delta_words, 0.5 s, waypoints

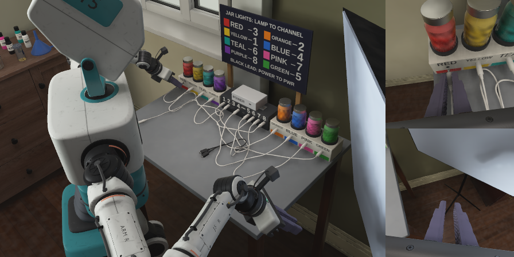R 188 848 632, 62 76 17, 27 0 -96, 17. L -154 976 1556, 46 78 43, 69 -1 -72, 10. Base. Camera 1801, -5 62 78, 100 9 0

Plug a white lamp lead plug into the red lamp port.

R right 0 L right 5 up 1 away 5 tipleft 1 close 10 B500500500
